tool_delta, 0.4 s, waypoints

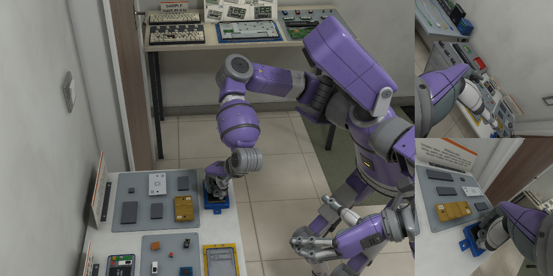R 21 978 944, 0 100 0, -65 0 76, 26, tips 15 26 124, 24 67 125, 6 67 126, -10 40 66. L 207 687 581, -65 31 69, 62 -31 72, 96, tips 15 12 123, 21 -106 124, 4 -106 125, -13 -107 122. Base. Camera 1029, 0 63 78, 100 1 0

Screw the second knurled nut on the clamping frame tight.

R499500500500500389499t499500500i500500500m500500500r500500500 L500500500500500500500 B500500500
